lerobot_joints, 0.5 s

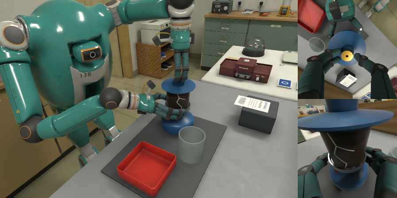R joints 42 21 -27 106 -136 45 -100, 539 58 102, 53 78 -33, 82 -57 -2, 82, tips 0 -52 146, 12 50 146, -12 45 146. L joints 106 41 -64 77 -87 101 -168, 544 68 223, 0 -1 -100, -67 74 -1, 33, tips 0 26 146, 12 -24 147, -12 -24 147. Torso joints 448. Base. Camera 867 -438 500, -58 63 -53, 76 65 -5
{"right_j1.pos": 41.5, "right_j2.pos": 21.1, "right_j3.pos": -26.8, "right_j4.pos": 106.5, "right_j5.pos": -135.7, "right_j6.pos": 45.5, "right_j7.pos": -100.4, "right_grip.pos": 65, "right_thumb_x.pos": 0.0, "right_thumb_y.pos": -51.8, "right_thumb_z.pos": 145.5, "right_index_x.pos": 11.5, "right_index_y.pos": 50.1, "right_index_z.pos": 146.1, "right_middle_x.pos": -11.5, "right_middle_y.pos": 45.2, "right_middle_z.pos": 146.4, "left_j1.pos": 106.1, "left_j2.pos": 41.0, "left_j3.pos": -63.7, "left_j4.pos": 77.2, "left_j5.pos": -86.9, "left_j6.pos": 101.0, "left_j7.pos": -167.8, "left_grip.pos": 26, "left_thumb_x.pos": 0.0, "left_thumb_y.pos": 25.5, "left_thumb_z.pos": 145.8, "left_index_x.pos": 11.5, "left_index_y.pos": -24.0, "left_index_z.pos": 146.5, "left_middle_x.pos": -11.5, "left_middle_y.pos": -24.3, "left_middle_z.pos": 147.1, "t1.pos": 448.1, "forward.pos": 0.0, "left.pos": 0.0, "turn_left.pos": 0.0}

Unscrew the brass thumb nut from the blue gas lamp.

{"right_j1.pos": 41.5, "right_j2.pos": 21.1, "right_j3.pos": -26.9, "right_j4.pos": 106.6, "right_j5.pos": -136.1, "right_j6.pos": 45.5, "right_j7.pos": -100.5, "right_grip.pos": 54, "right_thumb_x.pos": 0.0, "right_thumb_y.pos": -36.1, "right_thumb_z.pos": 145.1, "right_index_x.pos": 11.5, "right_index_y.pos": 34.4, "right_index_z.pos": 145.7, "right_middle_x.pos": -11.5, "right_middle_y.pos": 35.8, "right_middle_z.pos": 145.9, "left_j1.pos": 106.2, "left_j2.pos": 40.7, "left_j3.pos": -64.1, "left_j4.pos": 77.4, "left_j5.pos": -87.2, "left_j6.pos": 101.2, "left_j7.pos": -169.7, "left_grip.pos": 6, "left_thumb_x.pos": 0.0, "left_thumb_y.pos": 17.2, "left_thumb_z.pos": 145.8, "left_index_x.pos": 11.5, "left_index_y.pos": -17.3, "left_index_z.pos": 146.5, "left_middle_x.pos": -11.5, "left_middle_y.pos": -15.3, "left_middle_z.pos": 146.2, "t1.pos": 448.2, "forward.pos": 0.0, "left.pos": 0.2, "turn_left.pos": 0.0}
